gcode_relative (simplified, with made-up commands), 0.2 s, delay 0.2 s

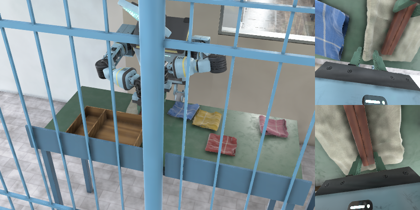R 527 15 19, -3 -1 -100, 2 100 -1, 36. L 406 86 45, 6 -4 -100, -2 -100 4, 34. Base. Camera 2002 533 1170, -79 -23 -58, -28 96 0

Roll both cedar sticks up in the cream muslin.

T1 G91 G1 X0.1 Y0.3 Z5.6 A0.0 B0.0 C0.2 S0.0
